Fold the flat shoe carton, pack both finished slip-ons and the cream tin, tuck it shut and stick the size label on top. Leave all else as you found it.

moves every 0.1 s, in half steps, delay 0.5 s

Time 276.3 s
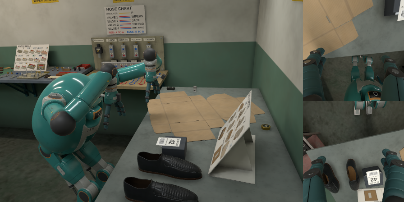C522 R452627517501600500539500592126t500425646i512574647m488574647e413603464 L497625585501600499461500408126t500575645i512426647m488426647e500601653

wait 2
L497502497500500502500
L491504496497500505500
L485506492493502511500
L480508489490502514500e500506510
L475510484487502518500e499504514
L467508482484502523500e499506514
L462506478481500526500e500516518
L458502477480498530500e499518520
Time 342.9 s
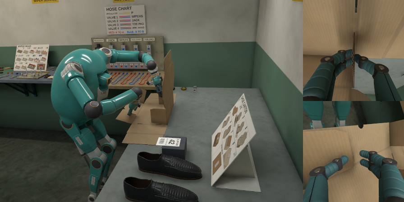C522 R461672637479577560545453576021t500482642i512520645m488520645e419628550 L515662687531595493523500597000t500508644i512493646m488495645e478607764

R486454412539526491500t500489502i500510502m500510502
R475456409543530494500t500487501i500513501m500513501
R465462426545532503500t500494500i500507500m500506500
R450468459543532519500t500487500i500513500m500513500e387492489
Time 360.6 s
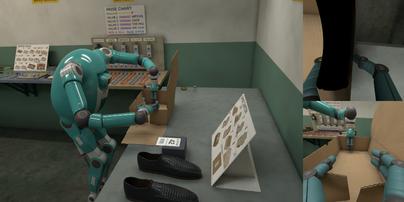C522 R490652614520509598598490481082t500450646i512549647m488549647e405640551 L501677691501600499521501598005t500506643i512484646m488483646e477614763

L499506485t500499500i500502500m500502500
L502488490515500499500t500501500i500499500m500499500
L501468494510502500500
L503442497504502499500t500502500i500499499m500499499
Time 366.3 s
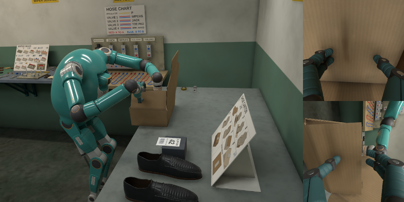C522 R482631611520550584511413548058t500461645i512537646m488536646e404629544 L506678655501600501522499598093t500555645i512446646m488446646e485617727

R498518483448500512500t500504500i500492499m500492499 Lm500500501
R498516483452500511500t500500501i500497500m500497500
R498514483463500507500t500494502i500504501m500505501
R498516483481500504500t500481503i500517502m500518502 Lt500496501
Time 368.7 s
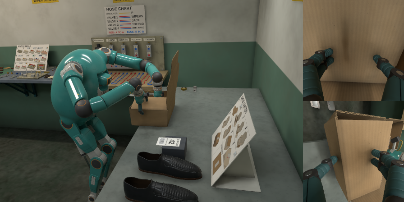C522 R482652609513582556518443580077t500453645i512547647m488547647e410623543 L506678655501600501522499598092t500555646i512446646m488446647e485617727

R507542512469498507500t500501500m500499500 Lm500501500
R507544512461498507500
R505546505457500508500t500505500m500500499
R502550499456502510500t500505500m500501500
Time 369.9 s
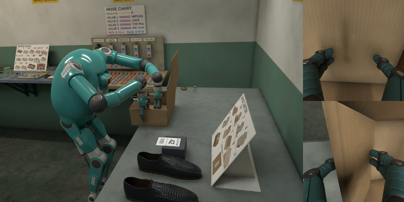C522 R483669608502600508522492597064t500463645i512544646m488545646e428621553 L506678655501600501522499598093t500555645i512446647m488446646e485617727

Rt500505500
hold
Rt500505500 Lm500501501
Rt500505500
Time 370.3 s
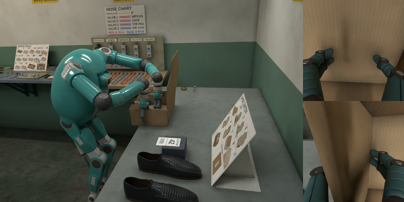C522 R483675604497599488522512597050t500477645i512545646m488546647e433621557 L506678655501600501522499598092t500555645i512446647m488446646e485617727

Rt500505500
Rt500505500
Rt500505500
Rt500503498i500496500m500497500
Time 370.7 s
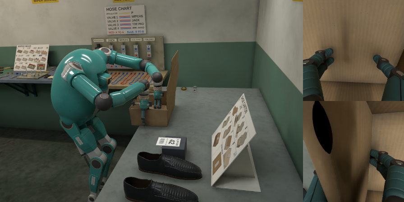C522 R483676603497599487522514597044t500484645i512545646m488546647e433621558 L506678655501600501522499598092t500555645i512446647m488446646e485617727

Rt500511495i500488500m500489500
Rt500518489i500481498m500482498
Rt500520488i500480498m500482498
Rt500522488i500483497m500485497 Li500500499
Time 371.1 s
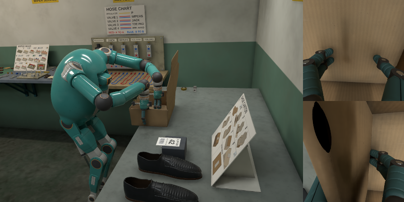C522 R483676603497599487522514597039t500489646i512545646m488546647e433621558 L506678655501600500522499598092t500555645i512446647m488446647e485617727

Rm500487498
Rt500522489
R502498507504500499500 Li500499500
R502496507515500497500t500520489
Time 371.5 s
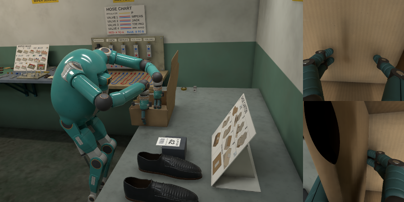C522 R483676603497599486522514597027t500493644i512537646m488537646e433621557 L506678655501600500522499598092t500556645i512446647m488446647e485617727

R503494505522498495500 Lm500499500
R503492505524498495500t500521488i500489498 Lt500495501
R502490507524500495500
R502488507522500495500 Lm500499500
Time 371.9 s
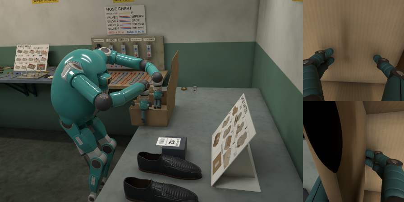C522 R483676602497599486522514596020t500495644i512533646m488533646e432621557 L506678655501600500522499598092t500556646i512446646m488446647e485617727

R504490507515498496500t500518489
R504492509509498498500
R504492509
Lt500494501i500501501m500498501
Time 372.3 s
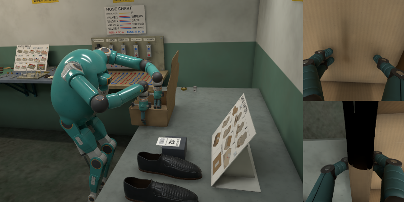C522 R483676602500600501523499597017t500497644i512531646m488531646e427622553 L506678655501600500522499597093t500556646i512445646m488447646e485617727

Lm500497501
hold
Lt500493501
Rt500509495i500495499m500496499 Lt500493500
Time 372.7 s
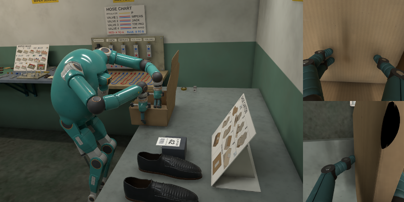C522 R482675602501600507522493597016t500498643i512531646m488531646e424622551 L506677655501600500523500597093t500556646i512445646m488447646e485617727

Rt500499500i500501500m500501500 Lm500496500
Rt500499500i500502500m500502500
Rt500499499i500504500m500504500 Li500501500m500497500
Rt500499499i500504500m500504500
Rt500491499i500507500m500507500
Rt500482499i500507500m500508500 Lt500494501
Rt500477499i500507500m500507500
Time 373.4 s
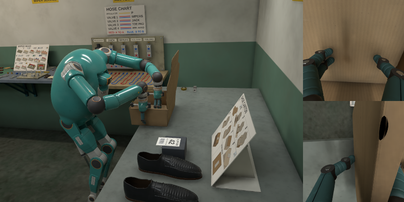C522 R483675602501600507522492597019t500494645i512531646m488531646e424622551 L506678655501600500522500597093t500555645i512445647m488446647e485617727

Rt500485501i500505501m500505501
Rt500495501 Li500502500
hold
Ri500498500m500499500
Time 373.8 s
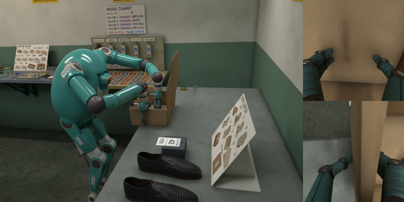C522 R483674603502600508522492597030t500489645i512537646m488536646e425622551 L506678655501600500522499597093t500555645i512445647m488445647e485617727

Ri500497500m500498500
Ri500496500m500497500 Lt500495501m500499500
Ri500496500m500497500
Ri500496500m500496500
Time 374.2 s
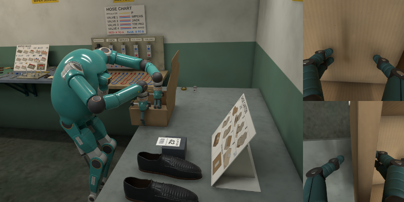C522 R483674603502600508522491597058t500470645i512545647m488545647e425622551 L506678655501600500522499597093t500555645i512446647m488445647e485617727

Ri500496500
Ri500496500m500496500
Ri500496500
hold
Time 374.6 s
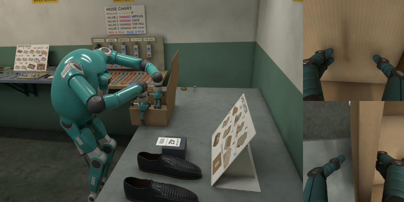C522 R483674603502600508522491597056t500471645i512544647m488544647e425622551 L506678655501600500522499597092t500555645i512446647m488445647e485617727

hold
hold
hold
hold
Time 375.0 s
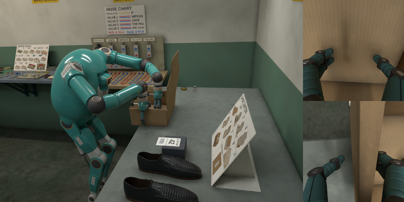C522 R483674603502600508522492597053t500471645i512541647m488541647e425622551 L506678655501600501522499597092t500555645i512446646m488446646e485617727

Ri500497499
hold
Ri500498499 Lt500495502
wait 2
Lt500495501
Ri500499500 Li500500501
hold
Rm500499499
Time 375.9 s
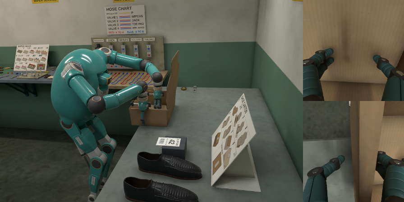C522 R483674603502600508522492597052t500471645i512540646m488540647e425622551 L506678655501600501522499597092t500555646i512446646m488446647e485617727

hold
Ri500499501 Lt500496500m500501500
Rm500500501
Rm500500501 Li500499500
Ri500499500
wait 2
Li500499500
Lt500496500
Rm500500499
Lm500501500
hold
Ri500500499
Li500498500
hold
Ri500499500m500500501
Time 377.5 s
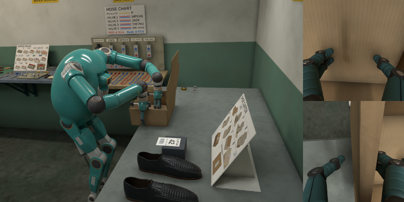C522 R483674603502600508522492597053t500471645i512541647m488541646e425622551 L506678655501600500522499597093t500556645i512446647m488445646e485617727

hold
R502502499496500501500m500499501 Lt500495501m500502500
R502506500487500501500
R501508502481500504500
R501510502474500506500i500498501 Lm500502501
R502510500474500506500
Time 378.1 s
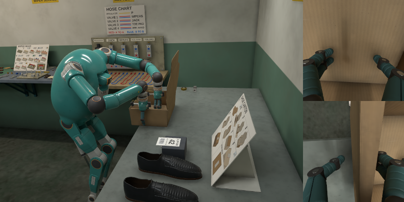C522 R483674603502600508522492597053t500471645i512542646m488542646e425622551 L506678655501600501522499597093t500556645i512446646m488445646e485617727

R502506500480500505500m500498500
R502504500489500503500i500498500 Lt500495502i500498500
R502504499496500501500m500499499
hold
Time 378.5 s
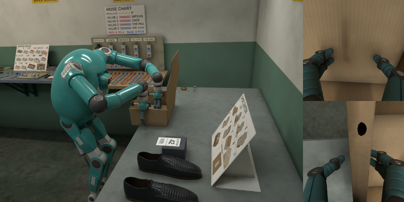C522 R483675603500600500522500598053t500471645i512542646m488542647e428622553 L506678655501600501522499597093t500556645i512446646m488446646e485617727

Lt500495501i500501500
Rt500505500i500499500
Ri500500499
Rt500505500
